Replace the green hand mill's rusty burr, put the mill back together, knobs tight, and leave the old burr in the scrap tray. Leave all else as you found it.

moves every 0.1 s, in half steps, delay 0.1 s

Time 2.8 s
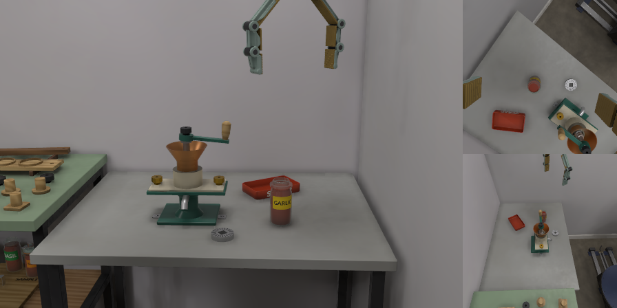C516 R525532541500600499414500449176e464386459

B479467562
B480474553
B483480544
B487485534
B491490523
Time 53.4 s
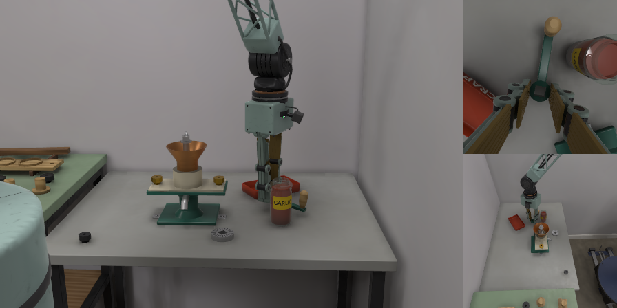C516 R522617570500600499447499415033e483445501

R497522499
R497518499
R500512500
hold
hold
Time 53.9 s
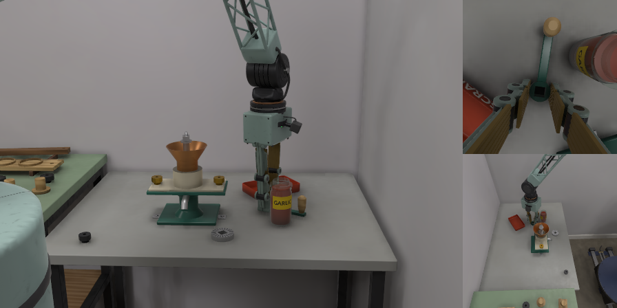C516 R521621570500600500448500415033e483447502

R500502500500500500515
hold
hold
hold
hold
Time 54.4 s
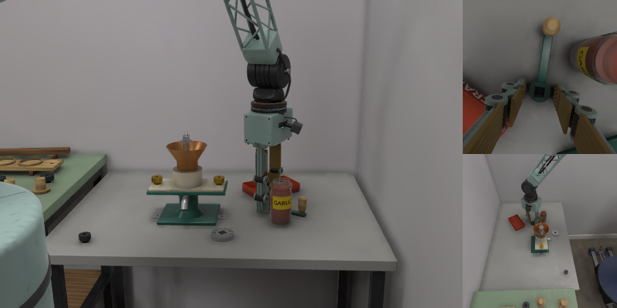C516 R521621570500600500448500415048e484447502

R500500500
R500494500
R500480500
R500454500500502500540
R500428500500508500540
R497414499500516500540
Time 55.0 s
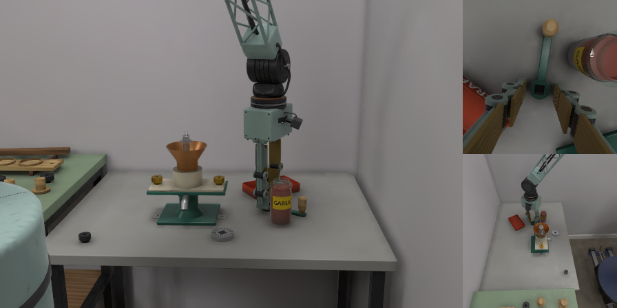C516 R521615570500600500446500416048e482440500

R492414498500526500540
R489422498498534501540
R485428498498538501540
R481432496498538501535
R475434495498536501500
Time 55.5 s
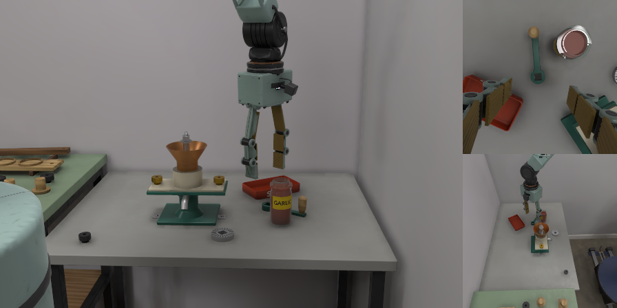C516 R518593569501600501425501434110e477424494

R470438493498536501500
R462442493497536502500
R457444492498536504500
R453448490499536503500
R450452489498536501500
